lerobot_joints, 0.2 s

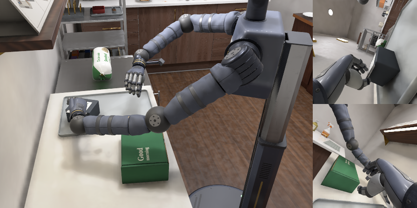R joints 79 26 -103 83 -6 39 76, 483 90 172, -12 63 -77, -13 76 64, 47, tips 15 16 124, 21 78 125, 4 78 125, -13 78 121, -28 80 109. L joints 48 20 -23 35 116 -58 -128, 744 195 92, 67 -39 -63, -6 82 -58, 21, tips 15 -29 125, 21 -65 126, 4 -65 126, -12 -62 122, -28 -64 109. Torso joints 825. Base. Camera 85 1124 833, 24 -80 -54, -96 -29 1
{"right_j1.pos": 78.6, "right_j2.pos": 25.6, "right_j3.pos": -103.4, "right_j4.pos": 82.6, "right_j5.pos": -5.5, "right_j6.pos": 39.3, "right_j7.pos": 75.8, "right_grip.pos": 49, "right_thumb_x.pos": 15.2, "right_thumb_y.pos": 15.9, "right_thumb_z.pos": 124.3, "right_index_x.pos": 20.9, "right_index_y.pos": 77.5, "right_index_z.pos": 125.3, "right_middle_x.pos": 4.1, "right_middle_y.pos": 77.9, "right_middle_z.pos": 125.0, "right_ring_x.pos": -12.6, "right_ring_y.pos": 78.4, "right_ring_z.pos": 121.4, "right_little_x.pos": -27.7, "right_little_y.pos": 80.4, "right_little_z.pos": 109.0, "left_j1.pos": 48.4, "left_j2.pos": 20.1, "left_j3.pos": -23.1, "left_j4.pos": 35.0, "left_j5.pos": 116.3, "left_j6.pos": -57.7, "left_j7.pos": -128.1, "left_grip.pos": 22, "left_thumb_x.pos": 14.9, "left_thumb_y.pos": -29.2, "left_thumb_z.pos": 124.6, "left_index_x.pos": 21.1, "left_index_y.pos": -65.5, "left_index_z.pos": 125.8, "left_middle_x.pos": 4.5, "left_middle_y.pos": -65.2, "left_middle_z.pos": 125.8, "left_ring_x.pos": -12.1, "left_ring_y.pos": -62.4, "left_ring_z.pos": 121.6, "left_little_x.pos": -27.6, "left_little_y.pos": -64.2, "left_little_z.pos": 109.1, "t1.pos": 825.2, "forward.pos": 0.0, "left.pos": 0.0, "turn_left.pos": 0.0}

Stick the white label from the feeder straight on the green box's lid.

{"right_j1.pos": 78.6, "right_j2.pos": 25.6, "right_j3.pos": -103.4, "right_j4.pos": 82.6, "right_j5.pos": -5.5, "right_j6.pos": 39.3, "right_j7.pos": 75.8, "right_grip.pos": 49, "right_thumb_x.pos": 15.3, "right_thumb_y.pos": 15.6, "right_thumb_z.pos": 124.3, "right_index_x.pos": 20.9, "right_index_y.pos": 77.7, "right_index_z.pos": 125.3, "right_middle_x.pos": 4.1, "right_middle_y.pos": 78.0, "right_middle_z.pos": 124.9, "right_ring_x.pos": -12.6, "right_ring_y.pos": 78.2, "right_ring_z.pos": 121.4, "right_little_x.pos": -27.6, "right_little_y.pos": 80.7, "right_little_z.pos": 108.9, "left_j1.pos": 48.2, "left_j2.pos": 20.4, "left_j3.pos": -23.2, "left_j4.pos": 36.1, "left_j5.pos": 116.1, "left_j6.pos": -57.4, "left_j7.pos": -127.1, "left_grip.pos": 12, "left_thumb_x.pos": 15.0, "left_thumb_y.pos": -34.3, "left_thumb_z.pos": 124.5, "left_index_x.pos": 21.1, "left_index_y.pos": -59.4, "left_index_z.pos": 125.7, "left_middle_x.pos": 4.5, "left_middle_y.pos": -59.2, "left_middle_z.pos": 125.7, "left_ring_x.pos": -12.1, "left_ring_y.pos": -57.4, "left_ring_z.pos": 121.6, "left_little_x.pos": -27.6, "left_little_y.pos": -59.3, "left_little_z.pos": 109.1, "t1.pos": 825.2, "forward.pos": -0.1, "left.pos": 0.0, "turn_left.pos": 0.0}
